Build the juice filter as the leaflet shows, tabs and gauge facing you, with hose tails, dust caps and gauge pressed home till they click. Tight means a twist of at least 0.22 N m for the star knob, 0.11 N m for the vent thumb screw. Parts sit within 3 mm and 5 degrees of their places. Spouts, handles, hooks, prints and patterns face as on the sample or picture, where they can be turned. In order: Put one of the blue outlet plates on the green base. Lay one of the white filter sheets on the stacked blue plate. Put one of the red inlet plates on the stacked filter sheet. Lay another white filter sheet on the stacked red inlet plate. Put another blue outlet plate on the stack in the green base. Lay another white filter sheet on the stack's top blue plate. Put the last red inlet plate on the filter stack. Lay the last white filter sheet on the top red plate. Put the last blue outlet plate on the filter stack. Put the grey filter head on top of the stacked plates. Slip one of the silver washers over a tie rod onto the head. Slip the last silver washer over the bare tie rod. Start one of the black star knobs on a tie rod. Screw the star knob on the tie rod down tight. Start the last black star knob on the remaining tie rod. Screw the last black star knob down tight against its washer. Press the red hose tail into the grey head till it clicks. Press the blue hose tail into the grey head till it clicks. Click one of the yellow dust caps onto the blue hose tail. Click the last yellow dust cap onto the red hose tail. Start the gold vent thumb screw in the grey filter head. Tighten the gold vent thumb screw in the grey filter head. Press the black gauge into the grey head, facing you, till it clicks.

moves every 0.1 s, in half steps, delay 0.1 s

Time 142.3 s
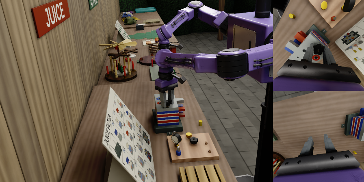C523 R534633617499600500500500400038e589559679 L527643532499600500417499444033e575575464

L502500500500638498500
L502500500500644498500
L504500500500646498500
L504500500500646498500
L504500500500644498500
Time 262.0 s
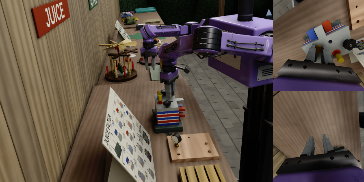C523 R514633634500600500597500475030e583589679 L533643555500600500441500419023e558559481

L500500500
hold
L500500500500476500500
L500500500500434500500
L500500500500394500500
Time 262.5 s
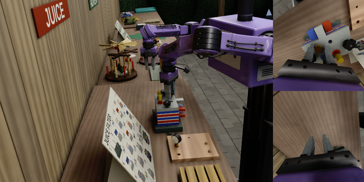C523 R514633634500600500597500475030e583589679 L533643555500600500444500417031e558559481

L500500498500370500500
L500500498500360500500
L502500500500358500500
L502500500500356500500
L500500500500356500500
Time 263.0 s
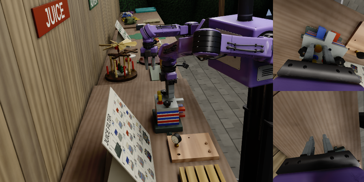C523 R514633634500600500597500475030e583589679 L533643555501600500525500403031e558561480

L500500500500356500500
L500500500500358500500
L500500500500358500500
L500500500500356500500
L500500500500356500500
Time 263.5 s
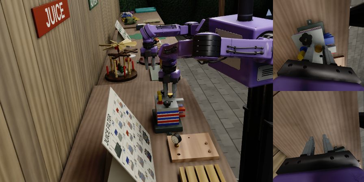C523 R514633634500600500597500475030e583589679 L533643555500600500595500469031e558564479

L500500500500356500500
L500500500500358500500
L500500500500358500500
L500500498500356500500
L500500498500356500500
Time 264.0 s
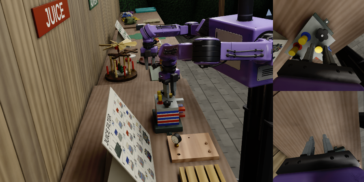C523 R514633634500600500597500475030e583589679 L533643556500600501583500556031e557567477

L500500500500356500500
L500500500500358500500
L500500500498358500500
L500500500498356500500
L498500498498356502500
